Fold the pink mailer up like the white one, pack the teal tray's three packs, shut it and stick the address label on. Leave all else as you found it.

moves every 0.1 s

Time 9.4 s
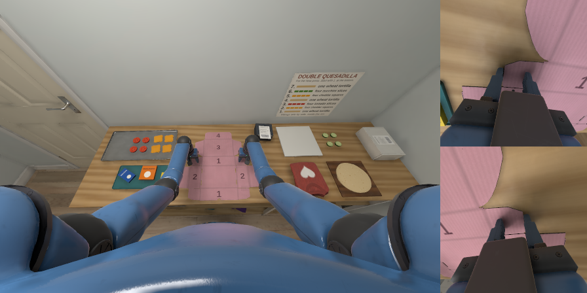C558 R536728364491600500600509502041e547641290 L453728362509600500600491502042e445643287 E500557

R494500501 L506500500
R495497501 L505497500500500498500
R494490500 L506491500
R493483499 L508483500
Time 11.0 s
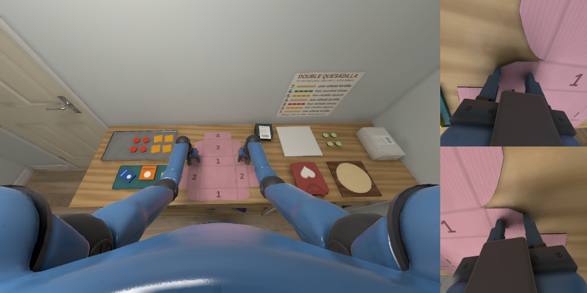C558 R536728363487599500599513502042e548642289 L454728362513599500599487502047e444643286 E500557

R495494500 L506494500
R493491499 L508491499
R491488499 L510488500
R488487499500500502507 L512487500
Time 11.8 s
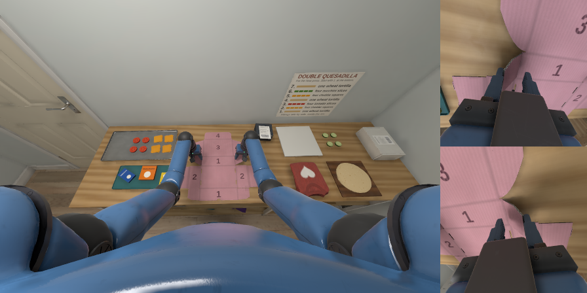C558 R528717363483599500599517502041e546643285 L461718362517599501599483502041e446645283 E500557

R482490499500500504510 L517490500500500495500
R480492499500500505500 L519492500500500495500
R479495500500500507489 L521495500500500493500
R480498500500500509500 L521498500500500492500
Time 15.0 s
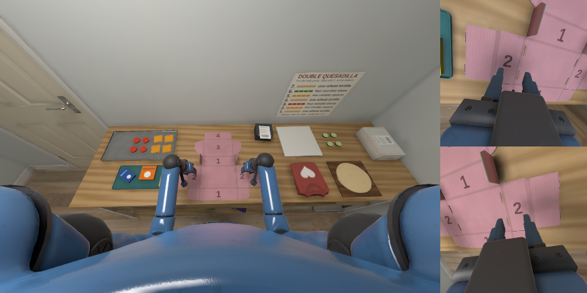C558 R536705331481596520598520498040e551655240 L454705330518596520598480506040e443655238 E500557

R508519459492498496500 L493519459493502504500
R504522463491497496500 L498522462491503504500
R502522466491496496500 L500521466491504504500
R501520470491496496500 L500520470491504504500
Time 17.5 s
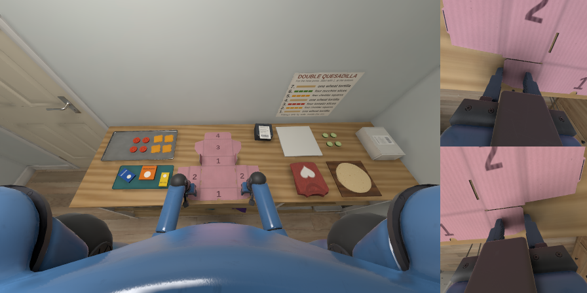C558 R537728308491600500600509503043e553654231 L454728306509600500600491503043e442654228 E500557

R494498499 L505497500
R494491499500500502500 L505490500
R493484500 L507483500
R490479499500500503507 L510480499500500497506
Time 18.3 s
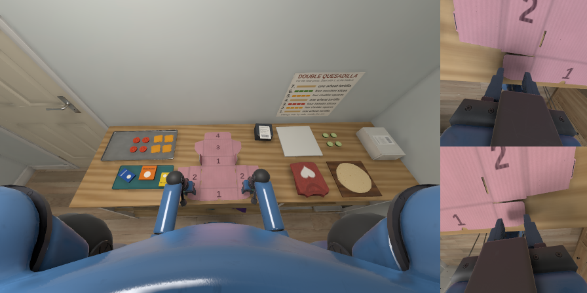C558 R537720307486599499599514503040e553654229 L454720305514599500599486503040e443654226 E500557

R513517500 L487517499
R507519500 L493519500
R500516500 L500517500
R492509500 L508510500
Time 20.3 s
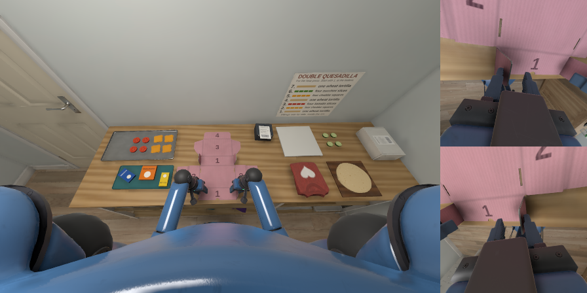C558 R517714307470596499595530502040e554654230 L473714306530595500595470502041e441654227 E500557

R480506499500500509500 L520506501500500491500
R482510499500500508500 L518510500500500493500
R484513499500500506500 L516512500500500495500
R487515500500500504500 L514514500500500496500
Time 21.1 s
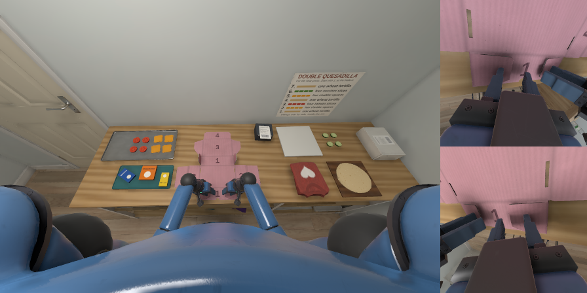C558 R507724307460592499592540502040e554655233 L483724306540592500592460502040e441654230 E500557

R502479500500500496500 L499480500500500504500
R505470500500500493500 L496470500500500506500
R506469500500500493500 L493469500500500507500
R504480500500500495500 L495480500500500505500
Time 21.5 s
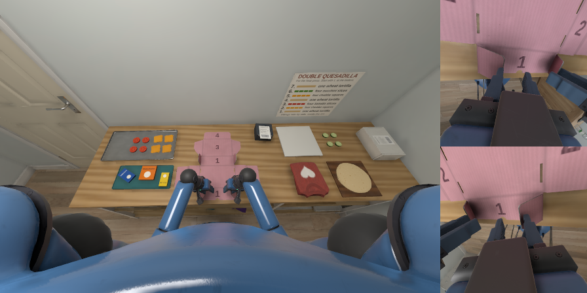C558 R509712307468595500595532502040e554654232 L481712306532595501595468502040e440654229 E500557

hold
hold
hold
hold
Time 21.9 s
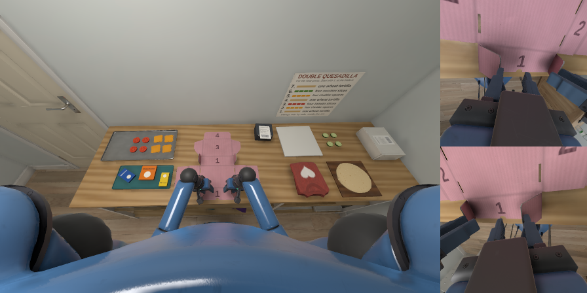C558 R509711307469595499595531502040e554655232 L481711306531595500595469502040e440654229 E500557

R511493503503501500526 L489494502503499501526
R523486506506502499500 L477487505506498502500
R530485509507502498500 L470484508507497502500
R533486513507503497500 L466486511507497503500
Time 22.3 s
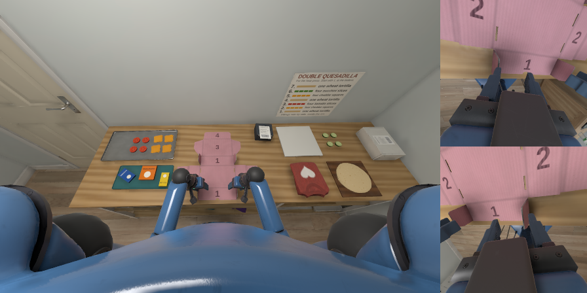C558 R520706310471595508596529502065e554654228 L471706309529595509596471503057e440654226 E500557

R536491519506504495500 L463491517506496505500
R537496525505504494500 L461496523504496506500
R538499529504503494500 L460499527503497506500
R538502530502502494500 L460502529502498506500
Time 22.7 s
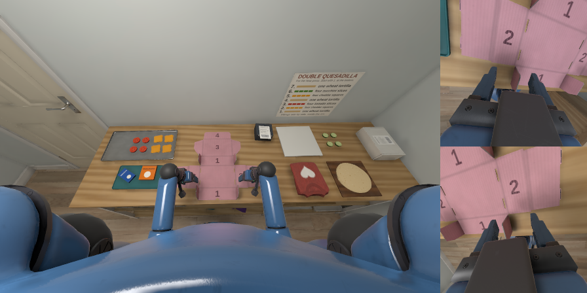C558 R536704321479596516598521499066e552654231 L454704319520597517597478506066e443654228 E500557

R537505529500501494500 L462505528501499507500
R535509528499500494500 L464509525499500507500
R530518523496498494500 L469518521495502505500
R524525519492497495500 L475525518491503504500
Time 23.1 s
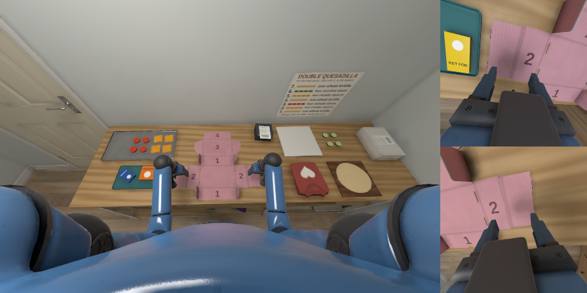C558 R550710332487598511599513500066e551655244 L439710330513599511599487506066e443655242 E500557

R518527515490496497500 L481527514490504503500
R514524511490496498500 L486524510491504502500
R508514505494498498500 L492514505494502501500
hold
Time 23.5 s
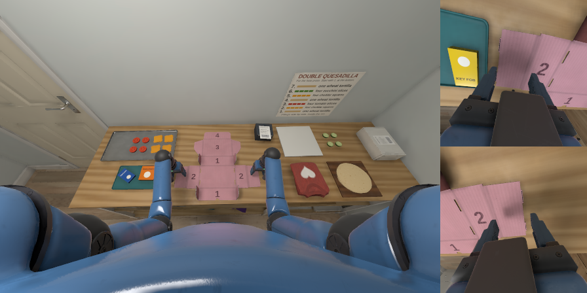C558 R556719335490599499599510503066e553653256 L434719332511599499599489503066e441654253 E500557

hold
hold
hold
hold
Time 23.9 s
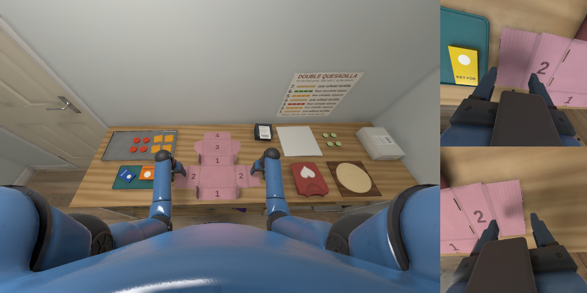C558 R555718336490599500599510503066e553654257 L434718333511599500599489503066e441654255 E500557

R500501502 L500501502
hold
hold
hold
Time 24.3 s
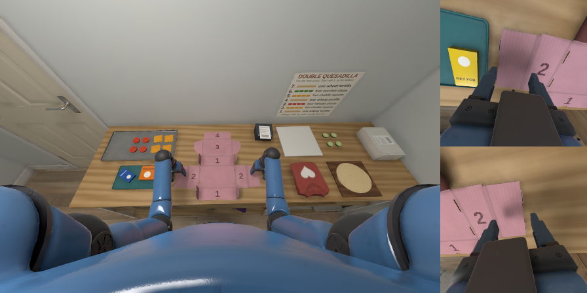C558 R556719336490599500599510502066e553654257 L434719333511599500599489503066e441654255 E500557

R496509499 L497509502501501500500
R493519499500501501500 L495519504
R495520500 L496521503500501500500
R498516501 L498517501
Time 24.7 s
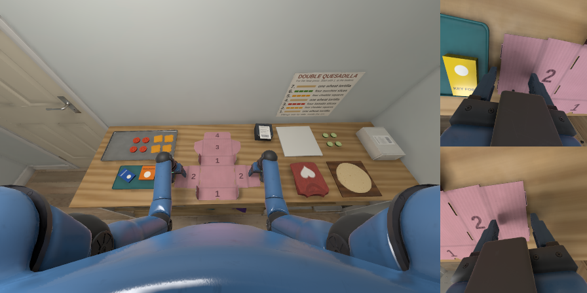C558 R554726336489599500599511502066e553653258 L432726334511599500599489501066e441654257 E500557

R498511500 L502511500
R496507499 L505506500
R494503499 L507502500
R491502499 L509502500
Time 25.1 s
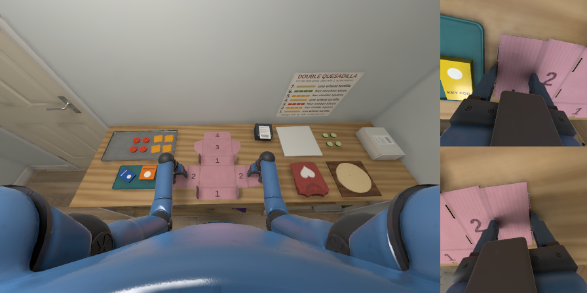C558 R552728337490599500599510502067e552653259 L434728335510600500600490501067e441654258 E500557

R493500499 L507500500
R495497500 L505497500500500499500
R494490500 L505490500
R493484499 L506484499
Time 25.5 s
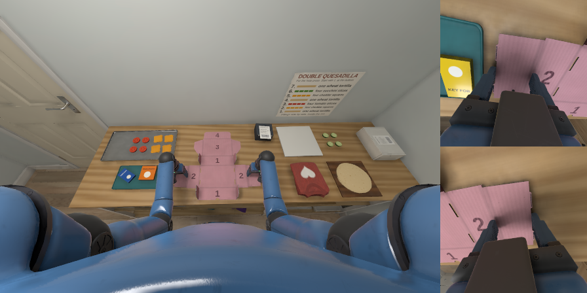C558 R551725336491600500600509501070e552653257 L435725334509600500600491501070e441654256 E500557

R490481498500500503506 L510481498500500497506
R487480498500500504500 L513481498500500496500
R485483499500500506500 L515484499500500494500
R485487499499499507500 L516487499500501493500
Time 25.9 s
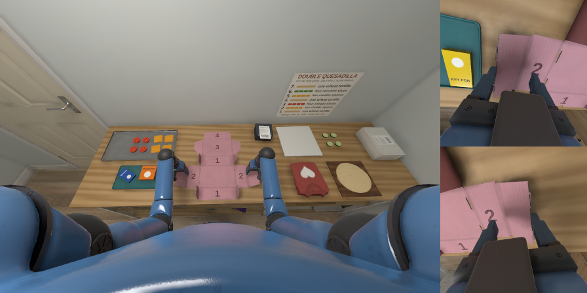C558 R548717337488599500599512501069e552654257 L438717335511599501599489501069e441654256 E500557

R486492499499499506500 L514491499500501494500
R490496499500500505500 L510496499499500495500
R501499499 L499500499
R513503499499500502500 L487503499499500498500
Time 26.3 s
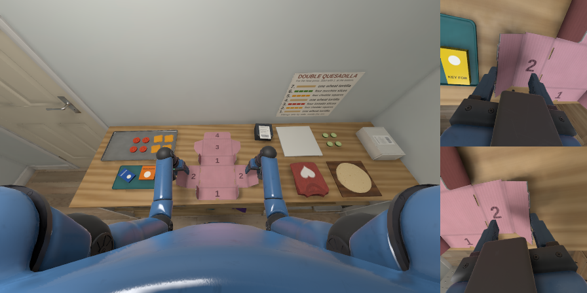C558 R547714336484599500599516501066e552654256 L438715335515599500599485501066e441654255 E500557

R521513500499500499510 L479513499500500501510
R522522500500500498500 L477522499
R515516499 L485516499
L495504500500500501497
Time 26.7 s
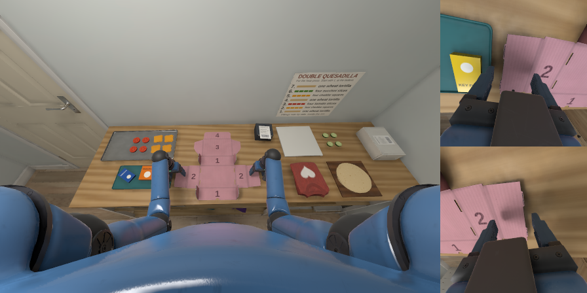C558 R555721336485599500599515501076e553654257 L431721334514599500599486501076e440654256 E500557

R501499500500500500495
hold
R500500500
hold
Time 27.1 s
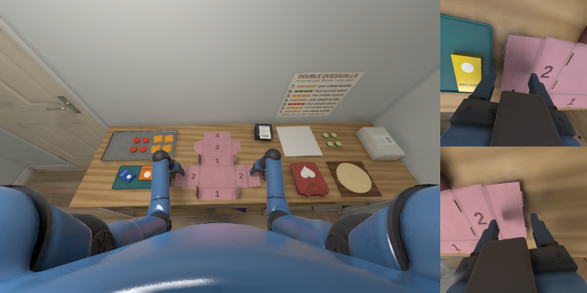C558 R555721336485599500599515501066e553653258 L431721334514599500599486501066e440654257 E500557

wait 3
L500500499
R500499499
hold
hold
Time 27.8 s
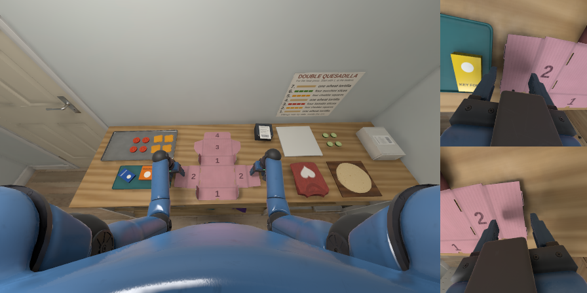C558 R555721336485599500599515501066e553654257 L431721334514599500599486501066e440654256 E500557

hold
R497512500 L502512499
R494523500 L505522500
R490517500 L510516500
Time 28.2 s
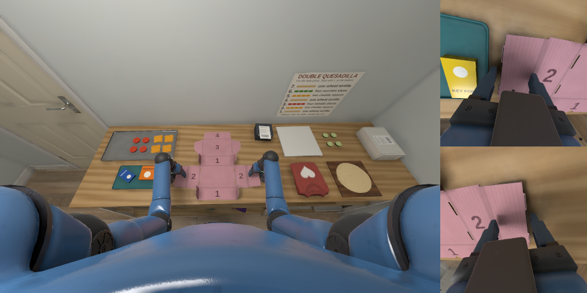C558 R553727336485599499599515501066e553653258 L433727334514599500599486501066e440654257 E500557

R487505500 L513504501
R490497499 L510496500
R494492499 L506492499
R493488499500500503500 L507488499500500497500
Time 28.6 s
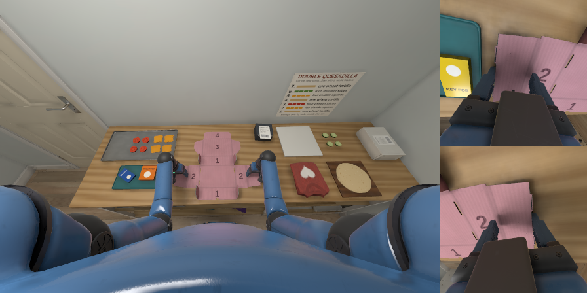C558 R550725336486599500599514501068e552653258 L435725334513599500599487501069e441654257 E500557

R491485499500500505500 L509485499500500494500
R488483499500500508500 L512484499500500491500
R485482499500499510500 L515483499500500490500
R483483499500499511500 L517483500500500489500
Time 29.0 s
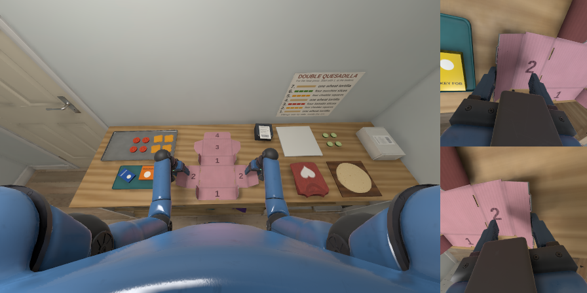C558 R545717336475597500597524502067e553654257 L440717334524597501597476501067e441654256 E500557

R483484499500500512500 L517485500500500488500
R484489499499500512500 L516490500500500488500
R485496500499500512500 L515497500500500489500
R487506500500500509500 L513506500500500492500
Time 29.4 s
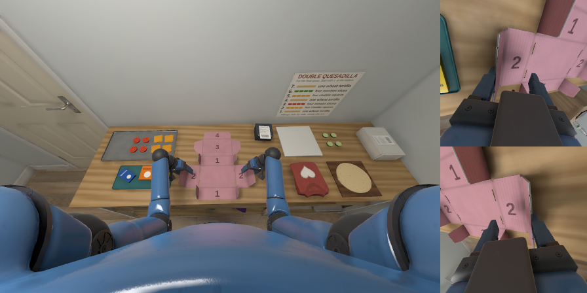C558 R539714336460592499592540501067e553654257 L447714334539592501592461501067e440654256 E500557

R490513500 L511513500500500495500
R492517499500500502500 L508517500
R494519500 L505519500
R495518500 L504519500
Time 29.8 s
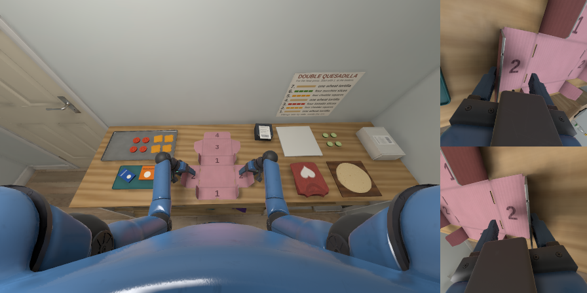C558 R536721336458591500591542501067e553654258 L449721335541591501591458501067e440654257 E500557

R495515500 L505516500
R495510500 L506510500
R495504500 L505504500
R496499500 L503499500
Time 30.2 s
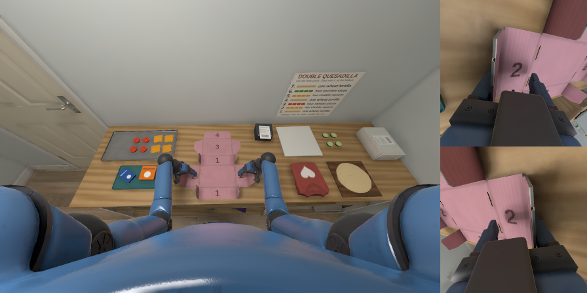C558 R535724336458591500591542501068e553653258 L451724334541591501591459501068e440653257 E500557

R497496500 L503496500
R497492500500500499500 L503492500500500501500
R496488500500500497500 L505488500500500503500
R493485499500499495500 L507485500500500505500
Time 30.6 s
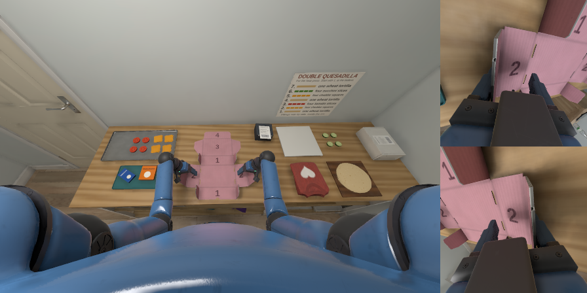C558 R534720336461592500592539501067e552654257 L452720334538593501593462501068e441654256 E500557

R490483499500499494500 L510484499500500506500
R486483499500500493500 L514483499500500507500
R483483499500500492500 L518483500500500507500
R480485500500500492500 L521485501500500508500
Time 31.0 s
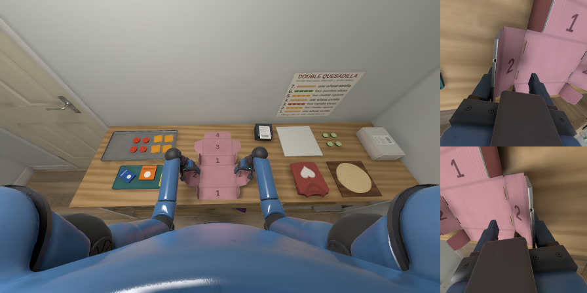C558 R528713335473596500596527501066e550654256 L458713334526596501596474502067e443654254 E500557

R478488500500500492500 L523488501500500508500
R477492500500500493500 L524491501500500506500
R477494500500500495500 L524494501500500504500
R477497500500500499500 L523497500
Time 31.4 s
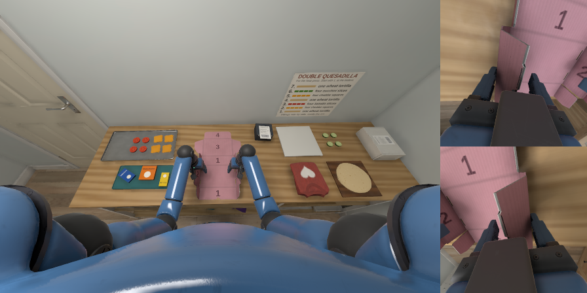C558 R518709335482598500598518501066e547653258 L468710335517599500599483501067e445654255 E500557

R477500500500500502500 L522500500500500498500
R479502500500500505500 L521502500500500495500
R483502500500500506500 L517502500500500494500
R501500500500500501500 L500501500500500498500
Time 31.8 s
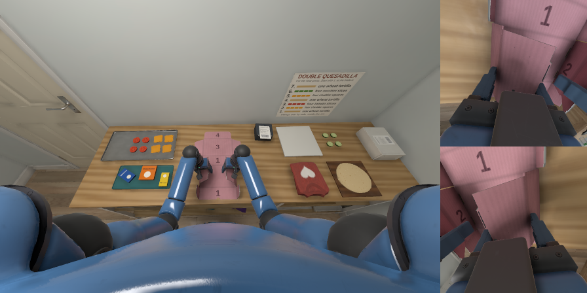C558 R510710335477597499597523501066e546653259 L475710335522597500597477501067e446654256 E500557

R520499500500500497500 L480499500500500503497
R534502500 L466502500
R540506500500500501500 L460506499501500500500
R538509500 L461509499
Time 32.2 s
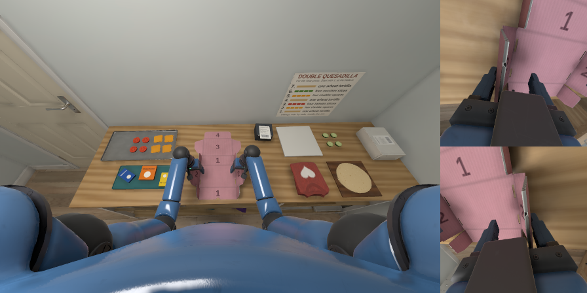C558 R525712335478598499598522501066e549654257 L461712334521598501598479501064e444654254 E500557

R532506500501500500500 L467505500
R522485500503500498500 L478484500502500501500
R513462501505500497500 L487462500505500502500
R507451500510500497500 L494451499510500504500
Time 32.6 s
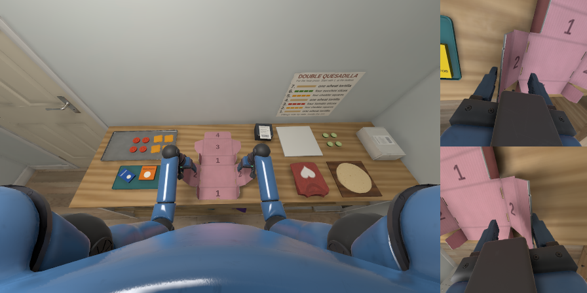C558 R534702335481598506598519503066e550654253 L452702334519598507598481500064e443654252 E500557

R503452499512500496500 L497453498512500505500
R501470498508500497500 L499470498508500503503
R500490500
L501500501
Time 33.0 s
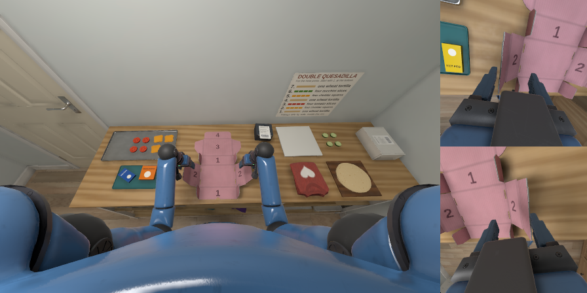C558 R534691336484597515599516504066e550655250 L451692335515597516599485498067e443655248 E500557

hold
hold
hold
hold
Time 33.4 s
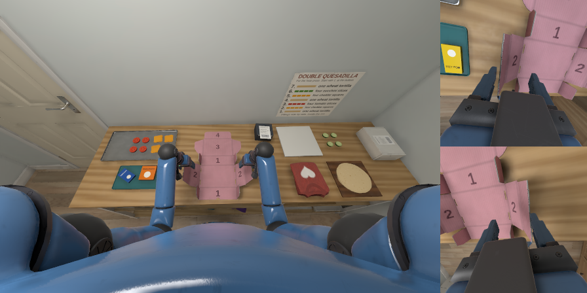C558 R534692335484598515599516504066e550655249 L452692334515598516599485498067e443655247 E500557

hold
hold
R504492500506494500518 L496500489502497500460
R504486500512487500500 L491500477504494500460
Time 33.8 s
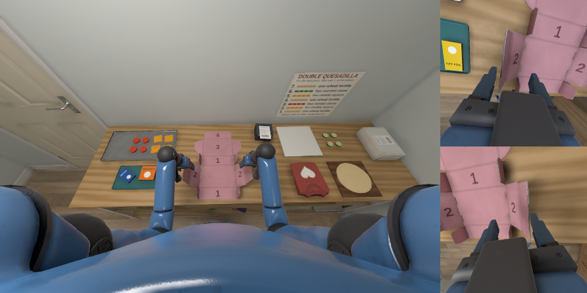C558 R535689335483596520598515512066e551655247 L450692330515597518599485501067e443655244 E500557

R487491499513478500500 L488499468504492500460
R467500498511470499500 L487499464504491499500
R455505498511465498500 L488500461503491499460
R452508499512463498500 L492503460502491499463
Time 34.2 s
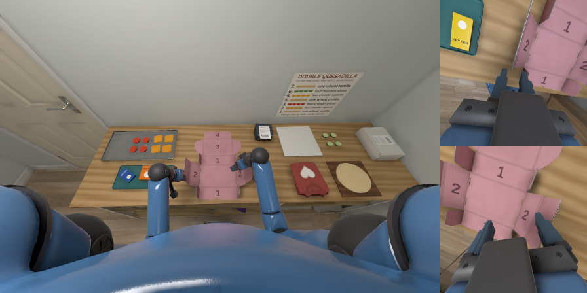C558 R521690336473593527582507557084e551655244 L445692315513596525598483514027e445654226 E500557

R450509500512463498500 L504508462500496499500
R449510500513463498500 L518512464499502499500
R451515500512463498500 L528514467498507499500
R455522499510465498500 L531515470498510499500
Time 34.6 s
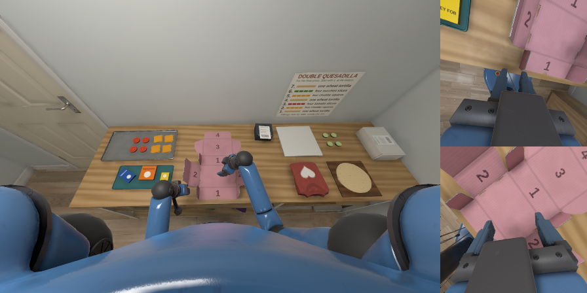C558 R499696335462589524538491592084e549655246 L454697299515596523598482509020e443649207 E500557

R463531500508468497500 L530520474497511499500
R471538500505473496500 L526525478496511499500
R477540500498482496500 L518530486495507500500
R481538500492490496500 L510534494495502500500
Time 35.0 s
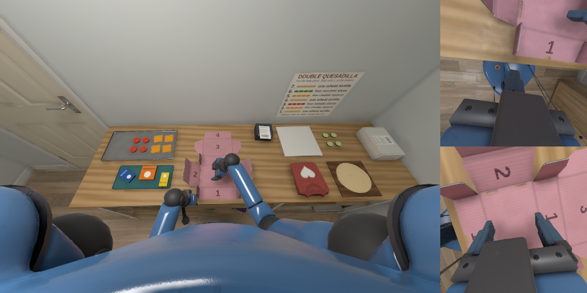C558 R486712335460591512503488599084e545654254 L463709291518597515598482498000e435647204 E500557

R484534500489494495500 L505533499495499500500
R487528500490497495500 L502528500496498500500
R492515500494498497500 L501516500498499500500
hold
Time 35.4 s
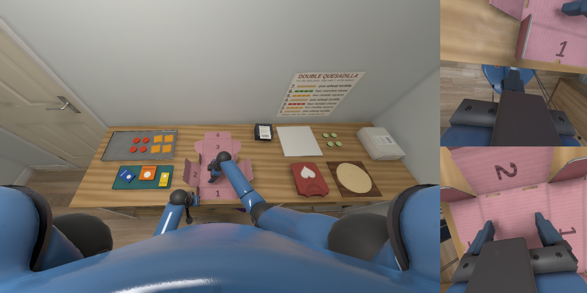C558 R482722334465594499498500600084e539651265 L464719291517598511598482501000e435648207 E500557

R500499499
hold
hold
hold
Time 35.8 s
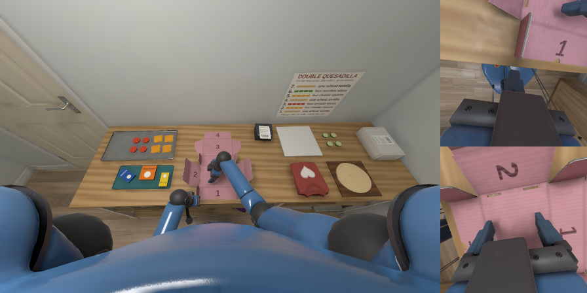C558 R481722335465594500498500600084e538651266 L464719291517598511598483501000e435648208 E500557

R500501501
R500501502
hold
hold
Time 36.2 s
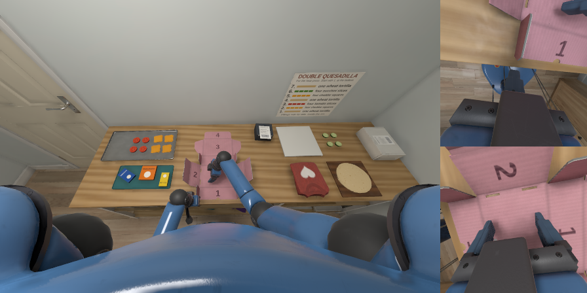C558 R482722335465594500498500600084e538651266 L464719291517598511598482501000e435648208 E500557

hold
R501507500500501499500 L500505503
R502514500499501498500 L500510506
R501514500 L501512507499499501500
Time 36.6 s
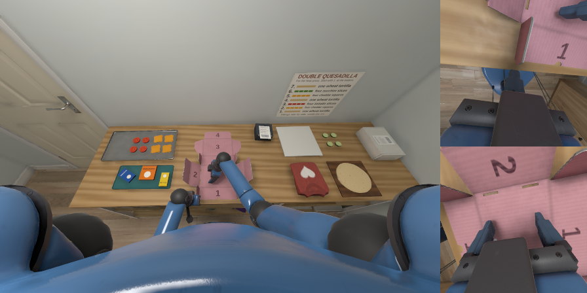C558 R482726335467594499499501600084e538650267 L464722293517598511598483501000e436649209 E500557

R501512500500500500500 L501511506
R500510500 L500504506
R501511499 L500496505
R501512499 L500491506
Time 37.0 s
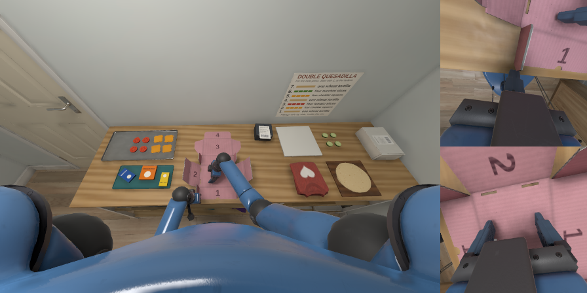C558 R482727337466594500499500600083e537650270 L464722296516598511599483502000e436650214 E500557

L499488508
L499486511498500500500
L500484513497501499500
L500484516496501499500
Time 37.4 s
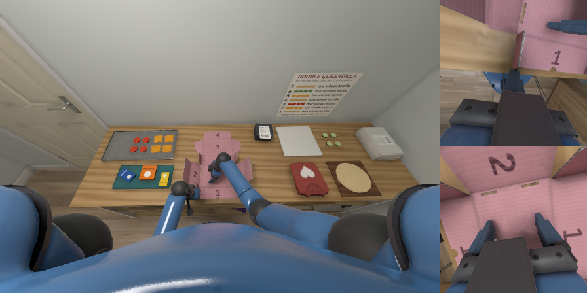C558 R482727337466594500499500600083e537650269 L464716299517598507598483502000e438651217 E500557

L500485520495501500500
L499487524495501500500
L499489527496500500500
L499493527496500500500
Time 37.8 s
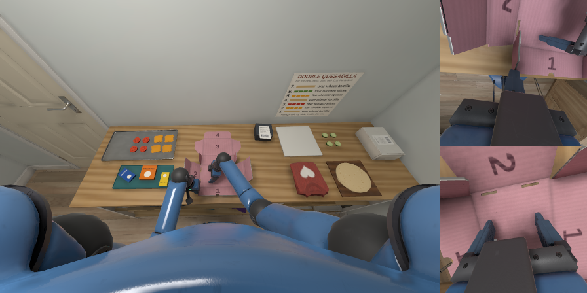C558 R482727337466594500499500600083e537650270 L464710308517599500598483502000e441654228 E500557

L499496527496501500500
L499499526
L500502524
L499504521
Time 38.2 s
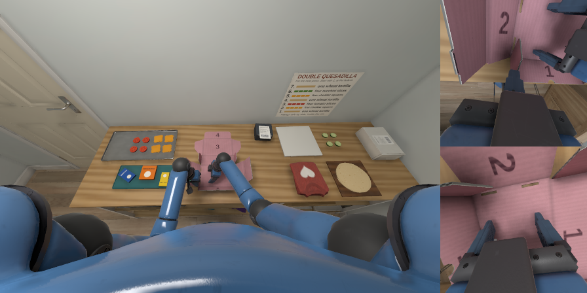C558 R482727337466594500499500600083e537650269 L464709317517598497598483501000e443655239 E500557

L499505518
L499505511
hold
hold
hold
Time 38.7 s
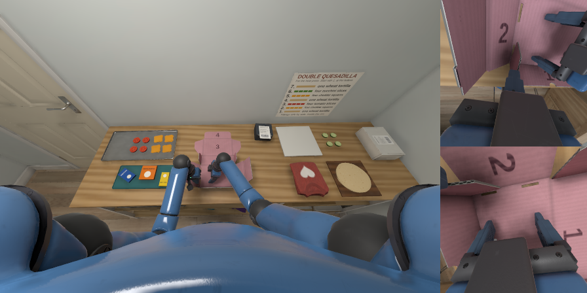C558 R482727337466594500499500600083e537650269 L464709320517598497598483501000e443655243 E500557

L499489512
L499477523
L500480537501499500500
L500490549
